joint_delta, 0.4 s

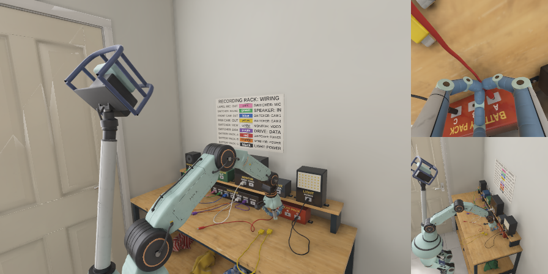R joints 9 40 75 7 38 -46, 652 -93 26, 31 0 -95, 80 54 26, 1, tips 0 -3 133, 11 7 133, -9 5 132. Torso joints 233. Base. Camera -325 -543 628, 72 68 -15, 68 -73 -5

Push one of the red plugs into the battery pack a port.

R502518468508522511499t500505497i494496496m504498497 B500500500
